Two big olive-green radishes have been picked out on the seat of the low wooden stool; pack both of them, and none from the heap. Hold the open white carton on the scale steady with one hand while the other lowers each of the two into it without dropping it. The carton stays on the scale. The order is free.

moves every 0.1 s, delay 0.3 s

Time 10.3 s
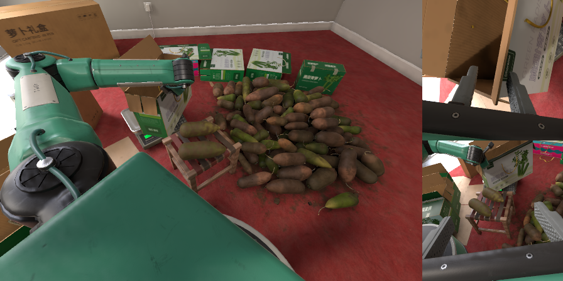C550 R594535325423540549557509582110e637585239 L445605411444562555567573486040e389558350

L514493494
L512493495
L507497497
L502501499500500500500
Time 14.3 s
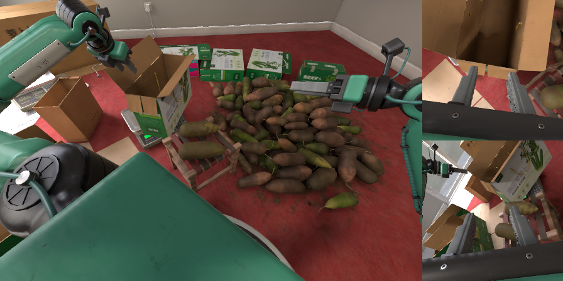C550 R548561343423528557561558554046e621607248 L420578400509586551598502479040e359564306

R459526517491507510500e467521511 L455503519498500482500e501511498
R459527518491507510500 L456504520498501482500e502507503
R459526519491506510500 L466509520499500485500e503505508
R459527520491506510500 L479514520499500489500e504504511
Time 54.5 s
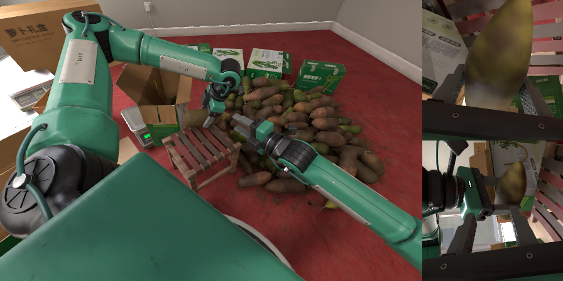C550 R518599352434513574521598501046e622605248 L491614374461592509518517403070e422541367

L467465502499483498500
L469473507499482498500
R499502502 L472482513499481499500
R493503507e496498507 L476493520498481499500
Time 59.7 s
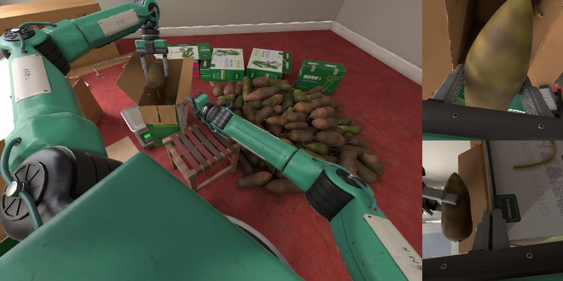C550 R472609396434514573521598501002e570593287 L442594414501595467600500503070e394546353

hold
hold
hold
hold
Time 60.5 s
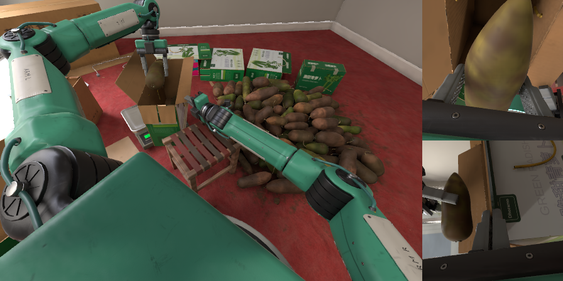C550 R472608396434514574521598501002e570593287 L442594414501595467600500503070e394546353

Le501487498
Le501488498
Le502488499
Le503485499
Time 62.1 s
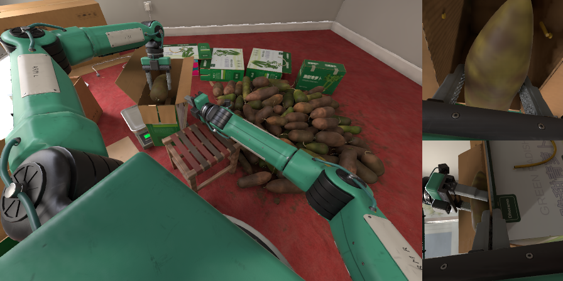C550 R472608396434514574521598501002e570593287 L442613415500595467600500503070e396546353

L500549499
L500549500
L501550500499500500500
L500550499
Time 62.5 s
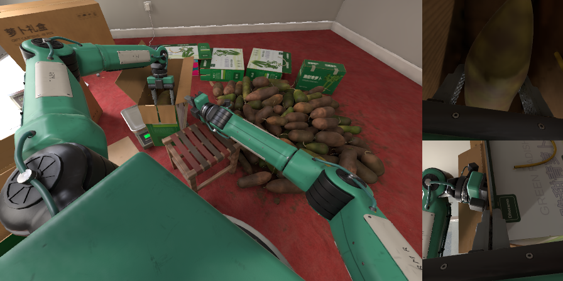C550 R472608396434514574521598501002e570593287 L441634415501595467600500502070e398552356

L500549499
L500543499e515513507
L501536499e515511507
L500528500
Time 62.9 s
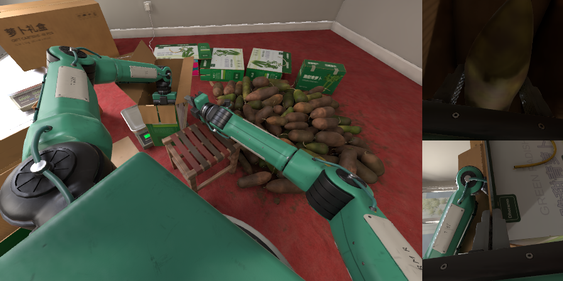C550 R472608396434514574521598501002e570593287 L441656414501594467600500502070e404559360

L500520500
L500510500
hold
hold
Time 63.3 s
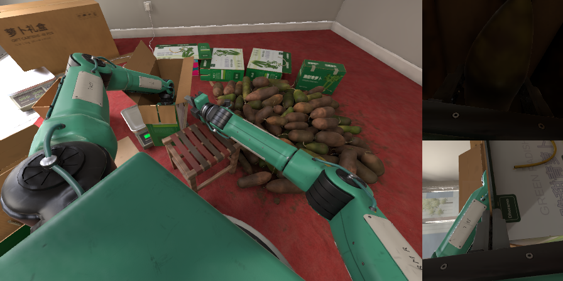C550 R472608396434514574521598501002e570593287 L442670414501594467600500502070e411565363

hold
hold
hold
L499500500
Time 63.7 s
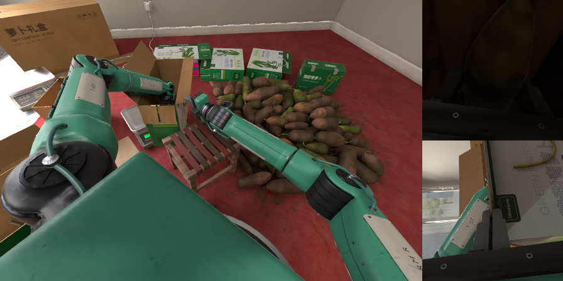C550 R472608396434514574521598501002e570593287 L442671414501594467600500502070e412566363

hold
hold
hold
hold
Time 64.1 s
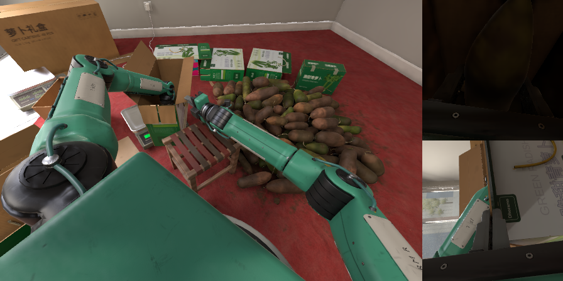C550 R472608396434514574521598501002e570593287 L442671414501594467600500502070e411566363

L501501500e505492503
Le508487504
Le509486504
Le510488505
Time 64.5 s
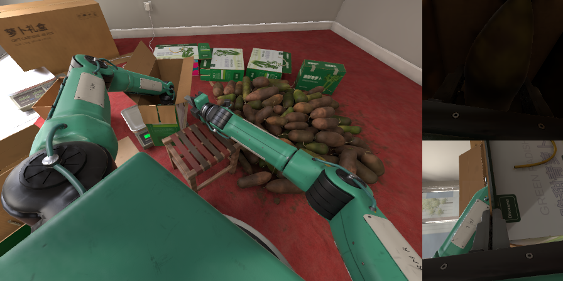C550 R472608396434514574521598501002e570593287 L441671413501594467600500502070e411566363

Le512485505
Le509490504
hold
hold
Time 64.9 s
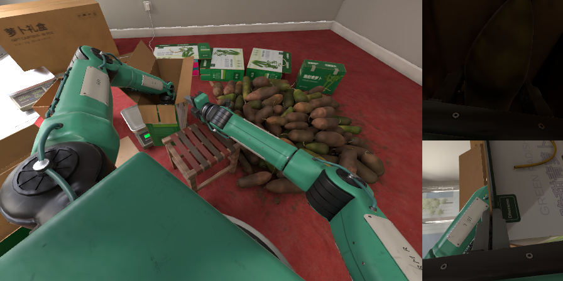C550 R472608396434514574521598501002e570593287 L442671413501594467600500502070e415561365

hold
hold
L500502500
L499503501e497502498
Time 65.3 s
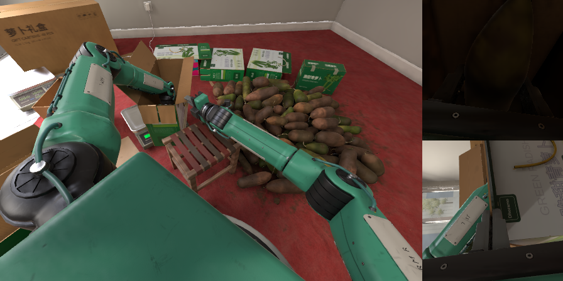C550 R472608396434514574521598501002e570593287 L442671414501594467600500502070e418559366

L500503501e495504497
L500503501e496505498
L500503501e497504498
L499504501e497504498
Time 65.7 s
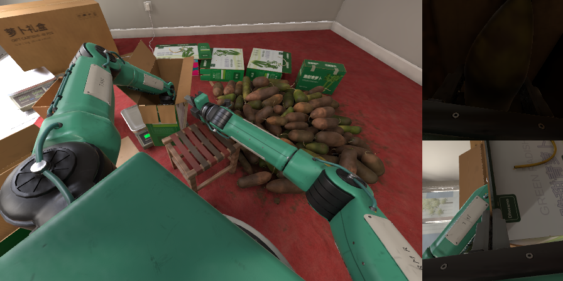C550 R472608396434514574521598501002e570593287 L441672414501595467600500502070e417559366

L499504500e496503498
R500502501500500500500 L500500500500500500500e499497500
R500501501
hold
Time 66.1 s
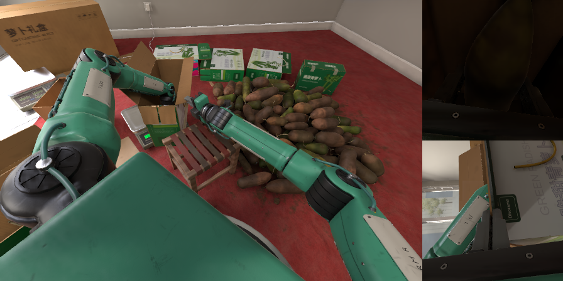C550 R472609396434514574521598501002e570593287 L442673414501594466600500502070e416563365

hold
hold
hold
L500502501
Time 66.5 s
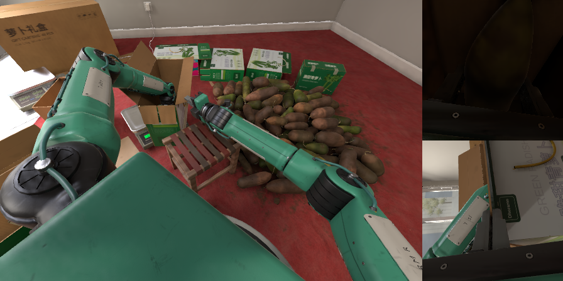C550 R472609396434514574522598501002e571593287 L442673414501594467600500502070e416562365

Re500499500 L499503501e496503498
L499503500e495503497
L499504500501499500500e495502498
Le496502499
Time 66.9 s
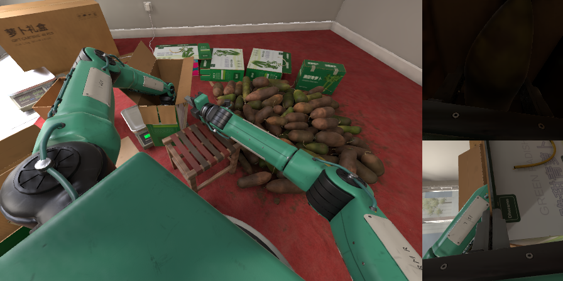C550 R472609396434514574522598501002e570593287 L442673414501594467600500502070e416562365

hold
hold
hold
L500501501500500500500
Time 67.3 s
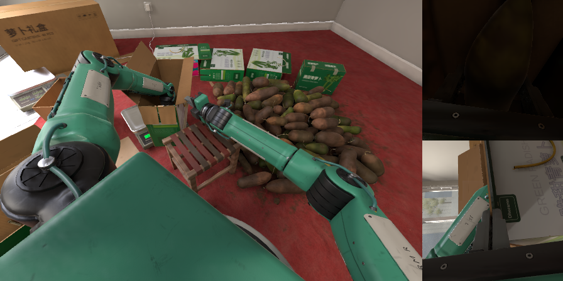C550 R472609396434514574522598501002e571592287 L441673414501594467600500503070e415564365

hold
hold
hold
L500501500500500500500
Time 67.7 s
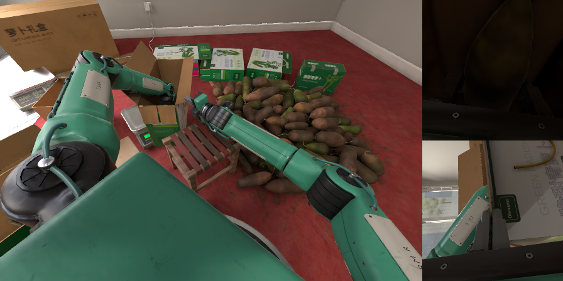C550 R472608396434514574522598501002e571592287 L441673414501594467600500503070e415564365

hold
hold
L500501501
L500501501500500500517
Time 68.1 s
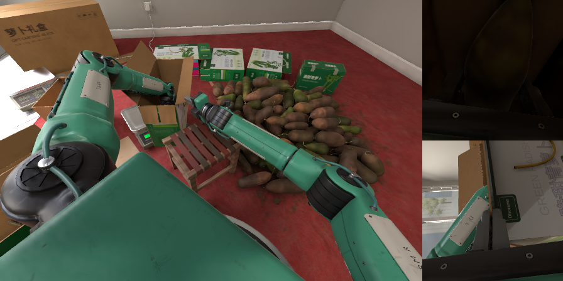C550 R472608396434514574522598501002e571592287 L441673414501594467600500503070e415564365

L500502501
hold
hold
hold
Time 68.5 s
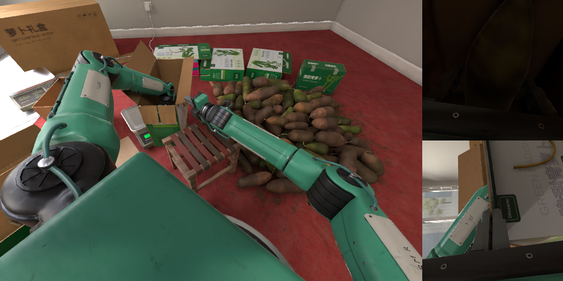C550 R472609396434514574522598501002e571592287 L441673414501594467600500503087e415564365

hold
hold
L500496500
L500488499501501500500e487493495
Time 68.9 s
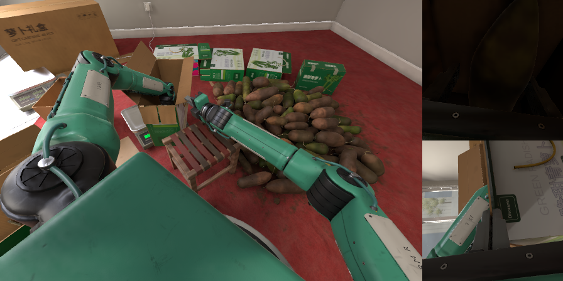C550 R472609396434514574522598501002e571592287 L441673414501594467600500503087e415564365

L500476500e478493490
L500465500e476490489
L500456501e478484489
L500450501e479483490
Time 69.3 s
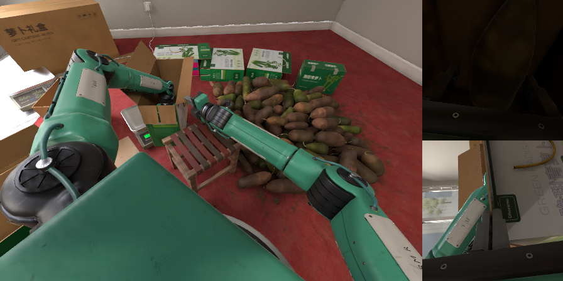C550 R472608396434514574522598501002e571592287 L441669414501595468600500502087e413562364

L500447501
L500447500
L500447501
L500447501
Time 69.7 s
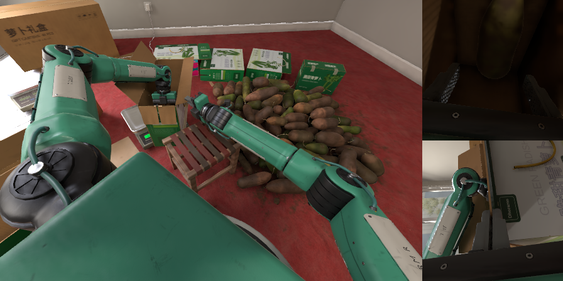C550 R472609396434514574522598501002e571592287 L441649414501595468600500502087e403557359

L500448501
L500447501
L500451500e497488497
L500457500
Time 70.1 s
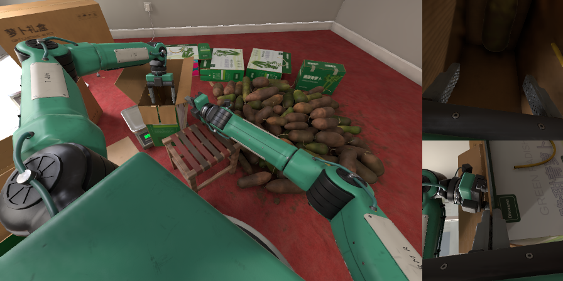C550 R472609396434514573522598501002e571592287 L442625414501595468600499502087e396552355

L500467501
L500477501
L500487501
L500496501
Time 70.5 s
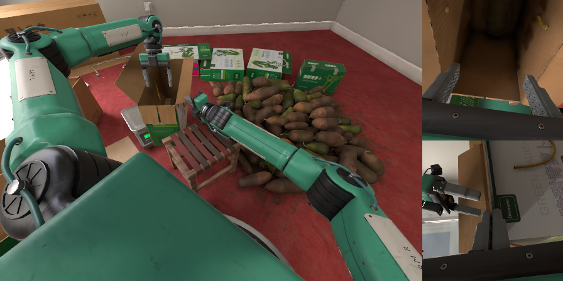C550 R472608396434514574522598501002e571592287 L442604414501595468600499502087e394548353

L500501500
L500502500500500501500
hold
hold
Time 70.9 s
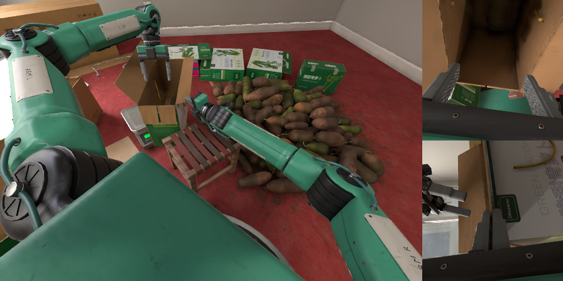C550 R472608396434514574522598501002e571592287 L442598414501595467600499502087e394547353

hold
Le500505501
Le500511502
hold
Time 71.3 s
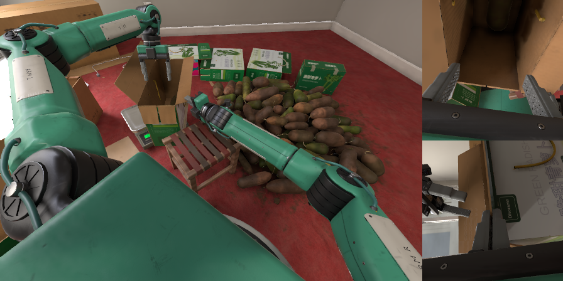C550 R472608396434514574522598501002e571592287 L442598414501595468600500502087e394546353

Le499511501
hold
Le499511501
hold
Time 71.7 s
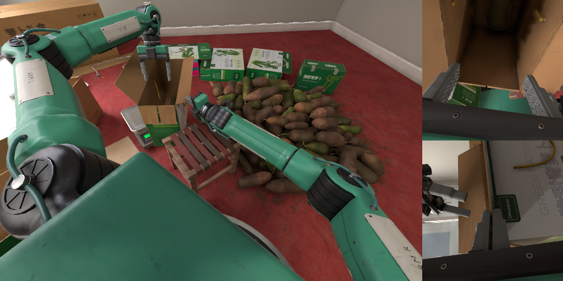C550 R472608396434514574522598501002e571592287 L442598414500595467600500502087e394549353

L500503501e500510501
Re500503500 Le501511501
hold
Re500500499 Le500505500
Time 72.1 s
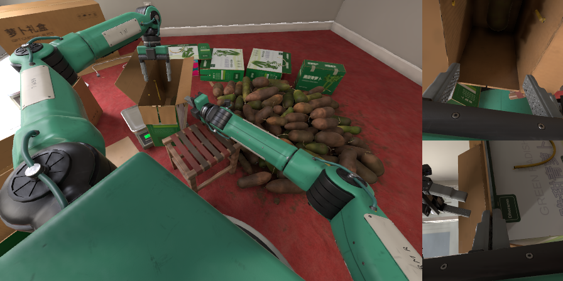C550 R472609396434514574522598501002e571592287 L442599414501595468600500502087e394554353

hold
hold
hold
L500492499503499499500
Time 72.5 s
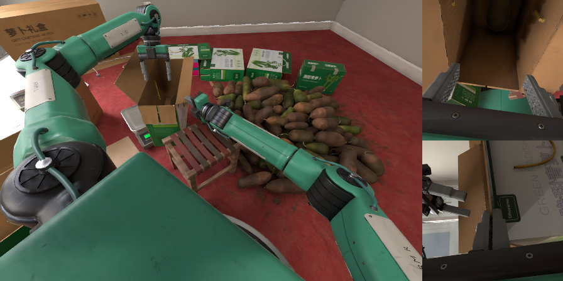C550 R472608396434514574522598501002e571592287 L442598414501595468600500502087e394557353

L500482496506498497500
L501474493510498496500
L502473490513497495500
L503475485515496494500
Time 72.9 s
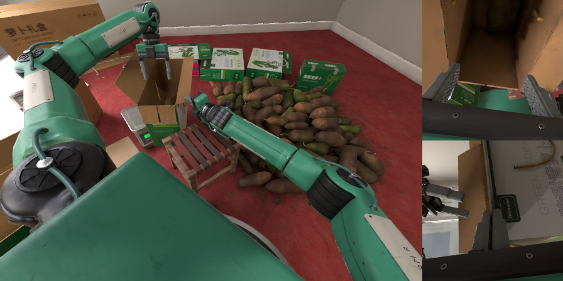C550 R472608396434514574522598501002e571592287 L442596414502595470600499503087e394557353

L502480482516495494500
L503483480517495494500
L503483480517496493500
L502483479517496493500
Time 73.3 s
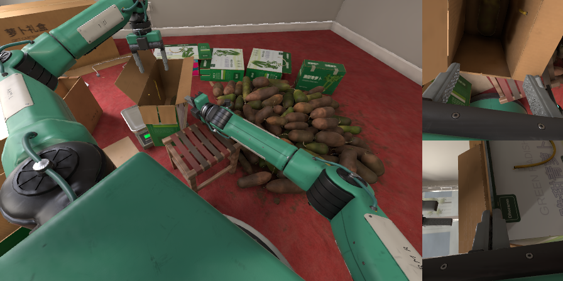C550 R472608396434514574522598501002e571592287 L443585409509599488599492506087e384555345

L500485480517496493500
L494489480517496493500
L486493480517496493500
Re500502499 L475498481516496493500e473509443
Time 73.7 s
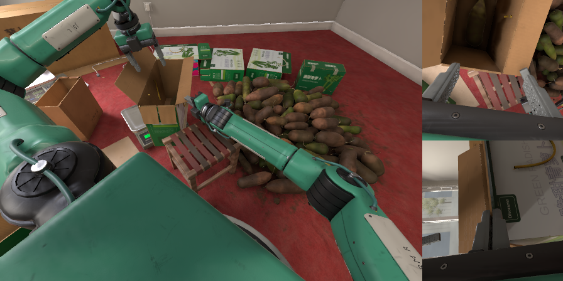C550 R472608396434514574522598501002e571592287 L444576400519597518597479509087e372555331

L466503482517495494500e474514433
L459508482517495494500e478519425
L454511481517496493500
L451511481517496493500
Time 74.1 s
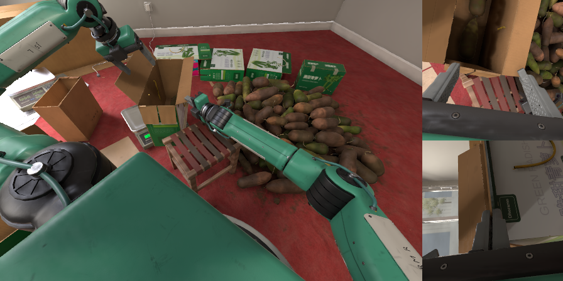C550 R472609396434514574522598501002e571592287 L436573391526587543594468509087e361557311

L453511483516496494500e501533423
L462515492514497495500
L476518502511497496500
L490517510506498498500
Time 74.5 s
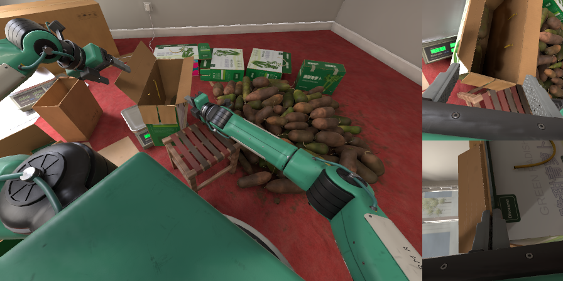C550 R472608396434514574522598501002e571592287 L416576383529570565590457505087e354566277

L499514513
L502509509
L501504503
hold
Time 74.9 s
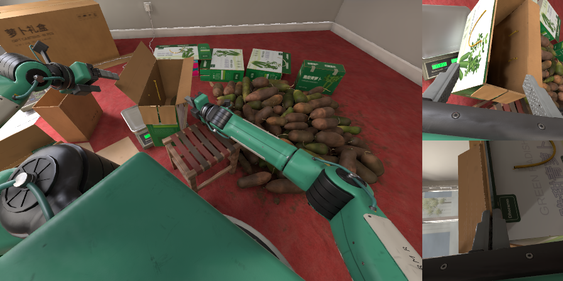C550 R472609396434515574522598501002e570592287 L408583384530559575588452502087e356577260

hold
hold
hold
hold
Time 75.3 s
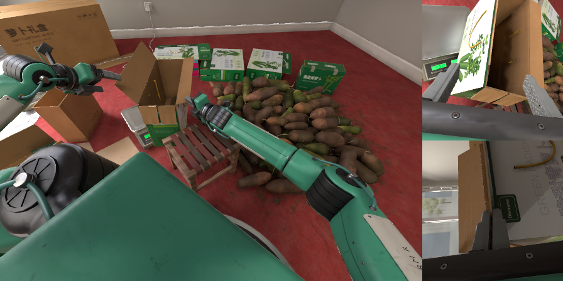C550 R472609396434514574522598501002e570593287 L408584385530559575588453502087e356577262

L500502502
hold
hold
hold
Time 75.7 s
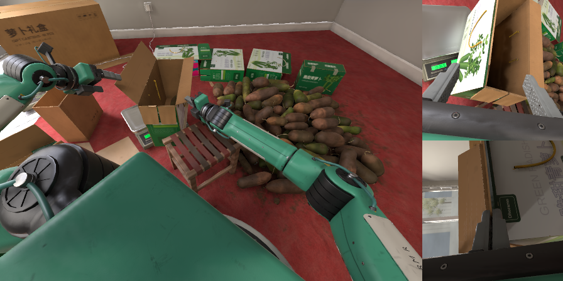C550 R472609396434514574522598501002e570593287 L408584385530559575588453502087e356577262

L501506505500500499460
L503510510500500499460
L504513515500500499473e500503514
L505515519500500499500e499504515
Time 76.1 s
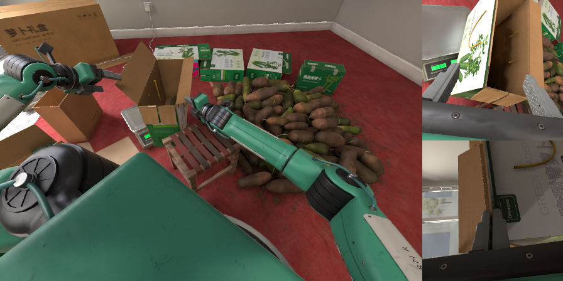C550 R472609396434514574522598501002e570593287 L408584386530559575588453502084e356577263

L505517522500500498500e500502519
L505519523e500501520
L505518521500500499500e500501518
L505515518500500499500e500501515
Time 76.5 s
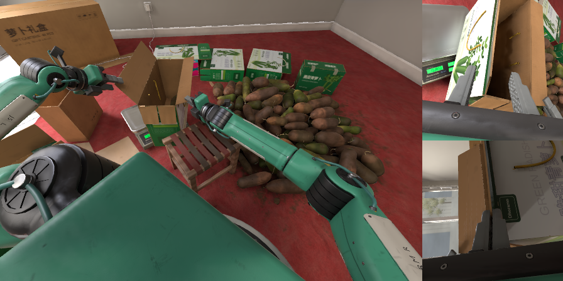C550 R472609396434514574522598501002e570593287 L410589392531558575587451502046e356577268

L503512514
L503510510500500499500
L501505506
hold
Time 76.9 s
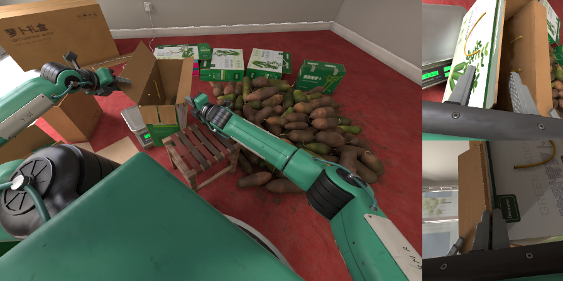C550 R472608396434514574522598501002e571592287 L412596401532558575586449502046e356578276

hold
hold
L500502500499500500460
L500503500499500500460
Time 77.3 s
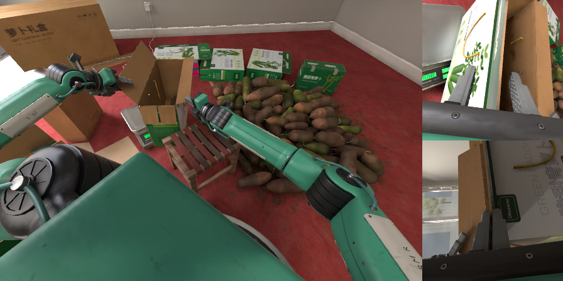C550 R472608396434514574522598501002e571592287 L413597403533557575586449502046e356578278

L500502501500500500464
L500502501
hold
hold
